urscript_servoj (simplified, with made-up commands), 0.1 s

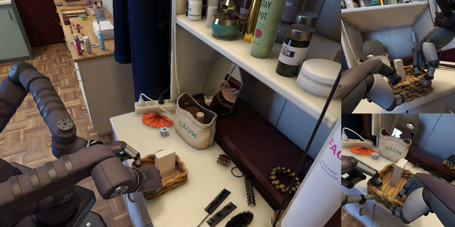R joints 17 -61 -23 138 -21 51 3, 158 -464 44, 18 24 -96, 80 -59 0, 0, tips 15 34 139, 15 53 140, 7 36 67, -9 35 59, -22 34 53. L joints -25 57 70 114 49 -54 -60, 204 -408 40, -1 -67 -74, -63 58 -51, 7, tips 16 -31 139, 23 -56 140, 7 -50 140, -9 -35 59, -22 -35 53. Torso joints 322. Camera -257 -706 724, 74 26 -62, 35 -94 1
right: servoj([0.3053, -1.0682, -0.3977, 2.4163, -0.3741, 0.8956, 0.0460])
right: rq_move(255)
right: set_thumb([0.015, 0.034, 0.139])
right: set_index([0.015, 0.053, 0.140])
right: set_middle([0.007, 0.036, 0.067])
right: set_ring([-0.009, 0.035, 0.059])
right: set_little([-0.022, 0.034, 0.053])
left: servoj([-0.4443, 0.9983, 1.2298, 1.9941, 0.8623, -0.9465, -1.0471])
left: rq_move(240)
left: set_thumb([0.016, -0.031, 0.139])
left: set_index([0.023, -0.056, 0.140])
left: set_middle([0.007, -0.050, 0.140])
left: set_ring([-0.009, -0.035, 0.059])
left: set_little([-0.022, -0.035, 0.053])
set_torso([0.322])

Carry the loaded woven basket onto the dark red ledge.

right: servoj([0.3055, -1.0677, -0.3979, 2.4155, -0.3747, 0.8965, 0.0461])
right: set_thumb([0.018, 0.061, 0.127])
right: set_index([0.020, 0.024, 0.124])
right: set_middle([0.007, 0.038, 0.065])
right: set_ring([-0.009, 0.037, 0.057])
right: set_little([-0.023, 0.035, 0.052])
left: servoj([-0.4449, 0.9993, 1.2292, 1.9939, 0.8573, -0.9481, -1.0449])
left: rq_move(255)
left: set_thumb([0.016, -0.050, 0.133])
left: set_index([0.022, -0.046, 0.136])
left: set_middle([0.006, -0.040, 0.134])
left: set_little([-0.022, -0.035, 0.052])
